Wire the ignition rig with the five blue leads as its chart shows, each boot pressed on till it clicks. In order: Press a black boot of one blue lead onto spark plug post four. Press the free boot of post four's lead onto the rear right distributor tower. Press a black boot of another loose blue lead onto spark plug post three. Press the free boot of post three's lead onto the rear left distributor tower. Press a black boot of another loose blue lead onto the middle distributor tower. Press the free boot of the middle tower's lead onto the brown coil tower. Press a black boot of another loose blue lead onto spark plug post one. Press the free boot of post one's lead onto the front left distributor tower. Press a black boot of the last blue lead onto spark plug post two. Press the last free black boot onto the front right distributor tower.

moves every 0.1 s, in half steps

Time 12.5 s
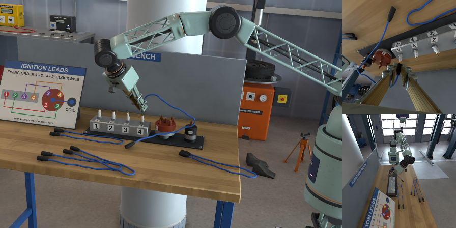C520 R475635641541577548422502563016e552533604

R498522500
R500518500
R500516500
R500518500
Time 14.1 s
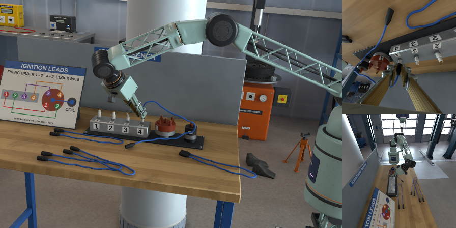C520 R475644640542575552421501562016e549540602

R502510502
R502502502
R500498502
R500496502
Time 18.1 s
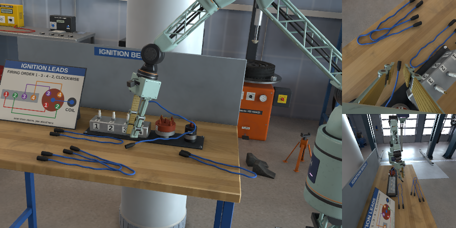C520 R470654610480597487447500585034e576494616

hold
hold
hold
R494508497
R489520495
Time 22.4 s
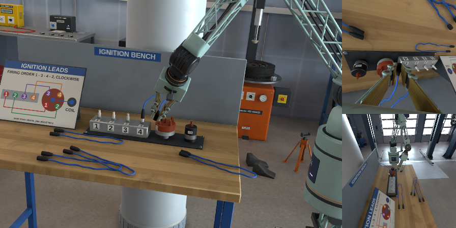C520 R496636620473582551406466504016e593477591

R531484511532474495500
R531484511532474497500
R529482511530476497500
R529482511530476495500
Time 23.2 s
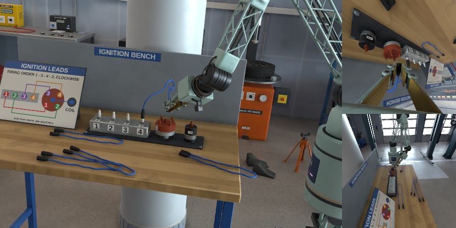C520 R509629625452558566413479455016e599474583

R531484513530476495500
R532484519530476497500
R532486523530476497500
R535492533528478497500
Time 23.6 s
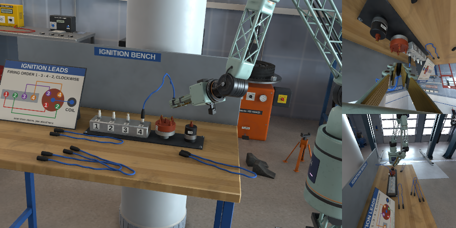C520 R515626628442547567422491438016e599474582

R534500547524482498500
R519516551516488499500
R498530546508496499500
R485534537
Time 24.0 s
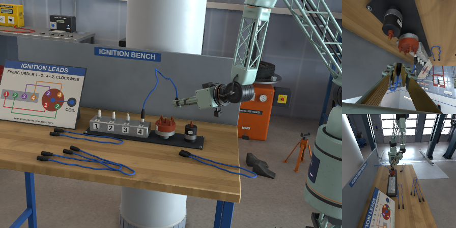C520 R518630639436540566428500430016e593478587

R482530528502502500500
R488520517
R491514511
R496508504
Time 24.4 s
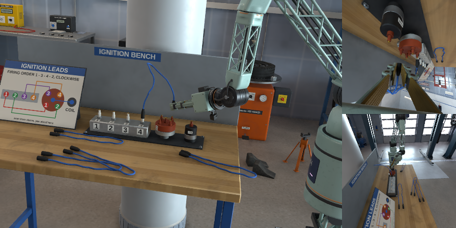C520 R516634642436539566428500431016e587483589

hold
hold
hold
hold
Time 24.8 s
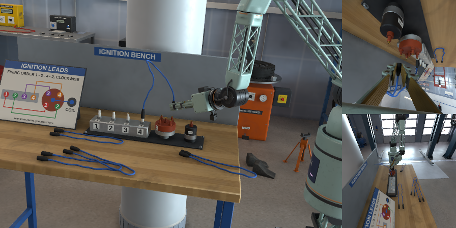C520 R516634642436540566428500431016e586484590

hold
hold
hold
hold
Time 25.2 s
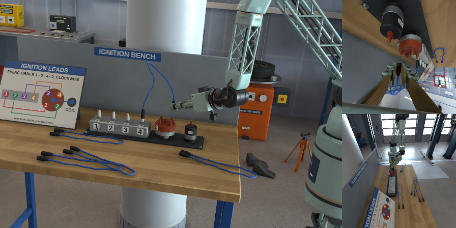C520 R516634642436540566428500431016e586484590

hold
R500510500
R500520500
R498526498502500502500
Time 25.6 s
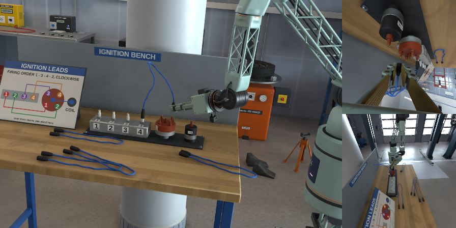C520 R516637642436540566428500431016e585485589

R498526498
R498520498
R500518500
R500516500
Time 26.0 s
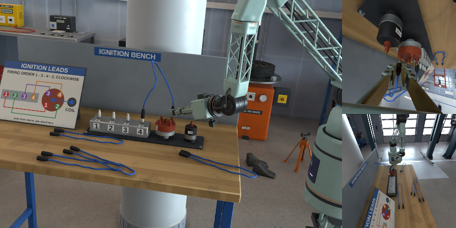C520 R515641642436539567428500431016e580491588

R500516500
R500516500
R500516500
R500518500
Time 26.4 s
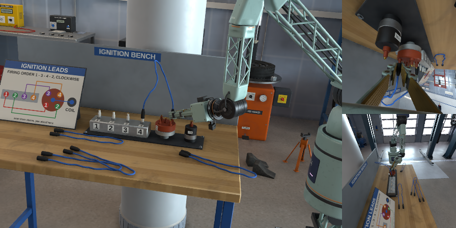C520 R515644642436538567428500431016e578494587

R500520500
R500520500
R500522500
R500518500
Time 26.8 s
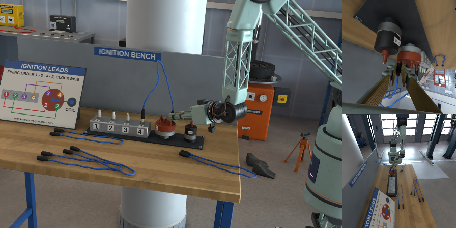C520 R515646642435537567428500431016e575497587

hold
hold
hold
R500510500
R500506500
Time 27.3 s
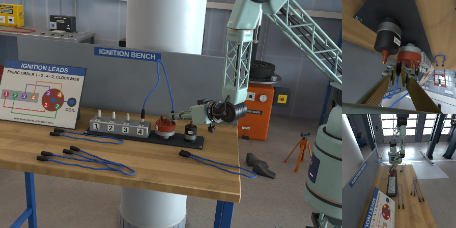C520 R515646642436537567428500431016e575497587

R500502500
R500498500
R500496500
hold
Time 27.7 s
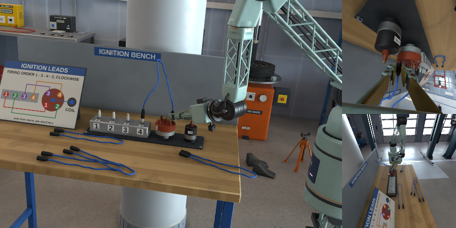C520 R515646642436539566428500431016e577495587

hold
hold
hold
hold
hold
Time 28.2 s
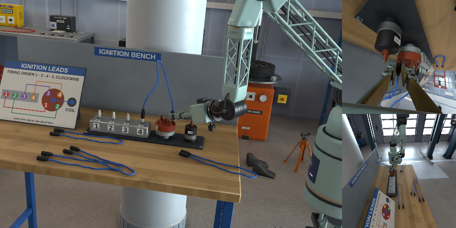C520 R515646642436539566428500431016e577495588

R500498500500500500510
R500498500500500500507
hold
hold
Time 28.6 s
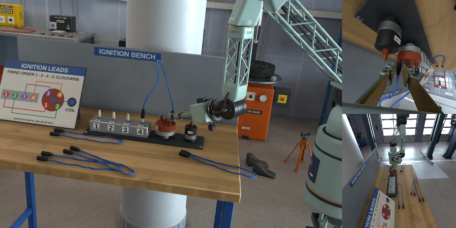C520 R515646642436540566428500431024e577495588

hold
R506498495
R513492487
R522486478
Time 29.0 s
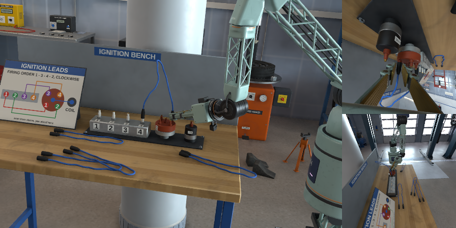C520 R517645640436539566428500430024e578494587

R529482469
R539478460
R546472452502500500503
R553464441500502500500
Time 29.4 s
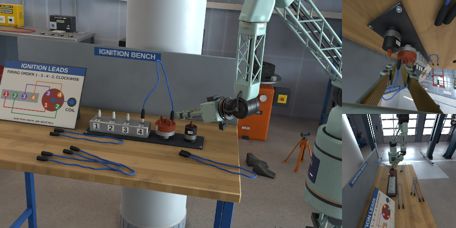C520 R525640633436539566429500430024e584489579

R558454428498504502510
R539446426492508505500
R504442433487514509500
R468452453479522514500
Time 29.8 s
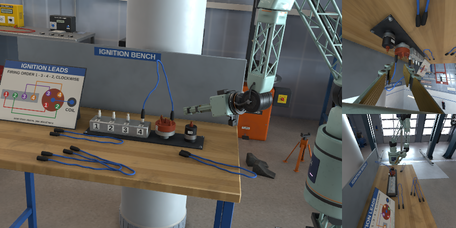C520 R532629618437540566426493433034e598478568

R443468469475524516500
R434484484474522518500
R441490487474522518500
R447494487474520520500
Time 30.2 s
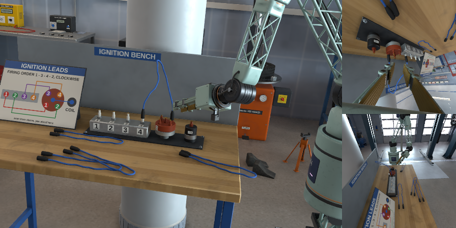C520 R518624613445546570417470454034e602475569

R447496489474520520500
R447496489474520520500
R447496489474520518500
R449498489474518520500
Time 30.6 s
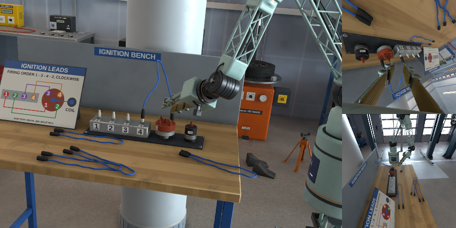C520 R507624610450551570416451476034e600476571

R447500489474518520500
R447500489474518520500
R447500489474520520500
R449500489474520520500
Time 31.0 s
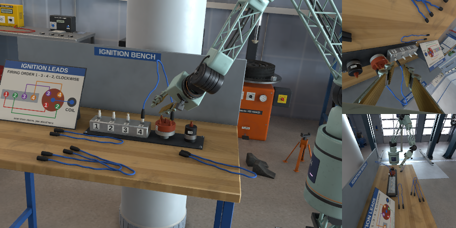C520 R497624608453556568422438497034e598477573

R449500487474518518500
R449500489474518520500
R449500489474518520500
R447500489474520520500
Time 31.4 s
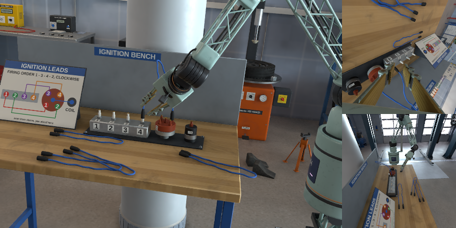C520 R485624605455563564434429524034e594480575

R449498491474520520500
R449500489474518520500
R447500489474518520500
R447500489474520520500
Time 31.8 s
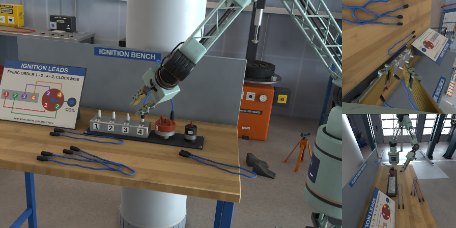C520 R473624603456568558451427548034e591482577

R449500489474520520500
R449500489474518520500
R449500487474518520500
R449502489474520520500
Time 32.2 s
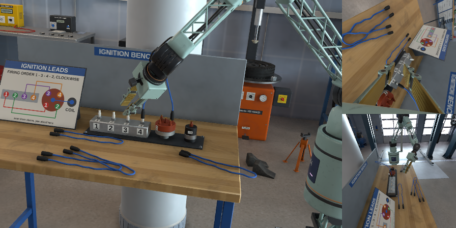C520 R464624601456572553467432565034e587485579

R447500489474520520500
R447500491474520520500
R449502489474520520500
R449504487474520522500
